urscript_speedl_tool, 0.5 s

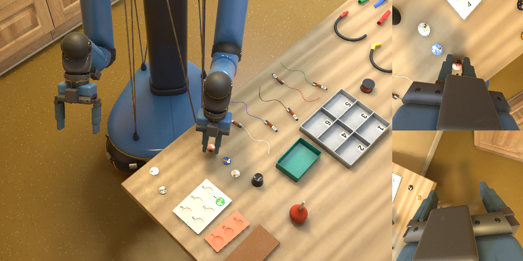R -305 1218 779, -3 77 -64, -97 12 19, 94. L 66 1317 775, -5 95 -30, -99 0 16, 25. Camera 2156, 1 85 53, 100 -2 0

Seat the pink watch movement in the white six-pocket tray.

speedl(in_tool([0.000, 0.000, 0.000, 0.00, 0.00, 0.00]), a=5) # right
rq_move(0) # right
speedl(in_tool([0.198, -0.028, 0.051, 0.01, -0.10, -0.04]), a=5) # left
rq_move(201) # left
